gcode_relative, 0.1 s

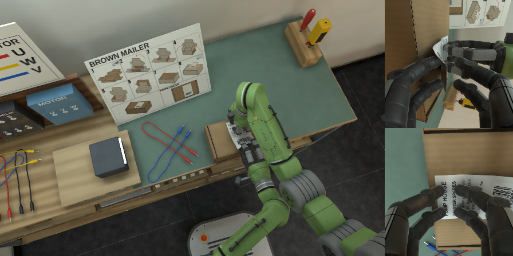R 546 -92 90, 1 0 -100, -100 -1 -1, 12, tips 18 -13 146, 18 16 147, -18 15 146, -18 -13 146. L 455 -94 111, 96 1 -27, 27 0 96, 17, tips 18 15 147, 18 -18 149, -18 -16 147, -18 15 147. Base. Camera 259 161 1092, 30 -8 -95, -26 -97 0

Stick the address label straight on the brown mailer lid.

T1 G91 G1 X0.0 Y0.0 Z0.0 A0.0 B0.0 C0.0 S16.9
T2 G91 G1 X-3.1 Y-0.2 Z0.8 A0.0 B0.0 C0.0 S12.5
T2 M100 (index) 0.0 1.4 -0.3
